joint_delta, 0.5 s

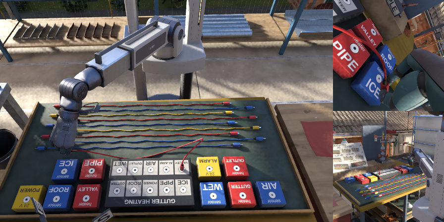R joints 33 100 145 6 -58 -39, 682 -390 112, 1 -34 -94, 100 -3 3, 0, tips 16 38 121, 16 62 122, 7 32 70, -8 29 64, -16 31 55. Torso joints 575. Base. Camera 1138 -62 849, -64 4 -77, 7 100 0

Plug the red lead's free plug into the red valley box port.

R506510554632451722500t505531483i506469487m500500500r500500499l500500501
